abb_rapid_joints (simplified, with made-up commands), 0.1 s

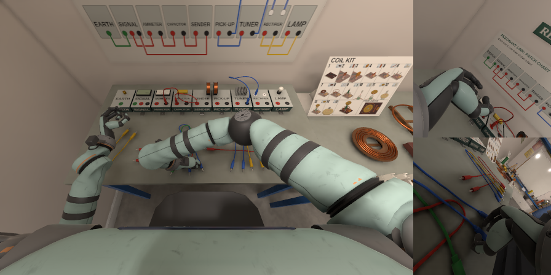R joints 80 -8 -96 75 130 -137 -121, 290 72 3, 0 0 -100, 9 -100 0, 11, tips 14 23 91, 14 57 91, 5 36 62. L joints -15 24 4 131 15 -24 112, 434 292 199, 76 -65 0, -65 -76 0, 11, tips 15 -23 90, 14 -57 91, 5 -37 62. Torso joints 284. Base. Head 0 55. Camera 105 2 576, 50 0 -87, 0 -100 0
T_ROB_R: MoveAbsJ [80.0,-8.3,-95.5,74.8,129.9,-136.7,-120.5], v10, fine, tool0;
T_ROB_R: g_MoveTo 11.1;
T_ROB_R: Set_thumb [14.4,22.9,90.6];
T_ROB_R: Set_index [14.3,56.7,91.1];
T_ROB_R: Set_middle [5.1,36.5,62.5];
T_ROB_L: MoveAbsJ [-14.7,24.1,3.9,130.7,14.9,-23.6,112.3], v10, fine, tool0;
T_ROB_L: g_MoveTo 11.4;
T_ROB_L: Set_thumb [14.6,-22.8,90.1];
T_ROB_L: Set_index [14.3,-56.8,91.2];
T_ROB_L: Set_middle [5.4,-36.7,62.2];
Set_torso [284.5];
Set_base [0.0,0.0,0.0];
Set_head [0.0,55.1];

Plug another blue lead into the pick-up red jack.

T_ROB_R: MoveAbsJ [79.0,-8.5,-95.6,74.1,128.5,-136.5,-121.1], v40, fine, tool0;
T_ROB_R: g_MoveTo 11.4;
T_ROB_R: Set_thumb [14.6,23.0,89.9];
T_ROB_R: Set_index [14.1,56.4,91.1];
T_ROB_R: Set_middle [5.1,36.6,62.7];
T_ROB_L: MoveAbsJ [-14.7,24.1,3.9,130.7,14.8,-23.5,112.3], v10, fine, tool0;
T_ROB_L: g_MoveTo 11.5;
T_ROB_L: Set_thumb [14.5,-22.9,90.1];
T_ROB_L: Set_index [13.8,-57.4,90.9];
T_ROB_L: Set_middle [5.4,-36.8,61.6];
Set_base [0.1,0.1,0.0];
Set_head [0.0,55.0];
